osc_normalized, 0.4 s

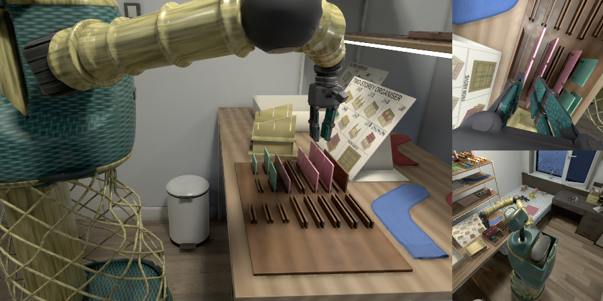R 746 -165 152, 1 -1 -100, -100 7 -1, 22. Base. Camera 299 -1028 460, 17 91 -37, 98 -18 1

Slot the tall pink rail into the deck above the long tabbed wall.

[0.024, -0.067, -0.151, 0.001, 0.002, -0.081, 0.61, 0.000, 0.000, 0.000]
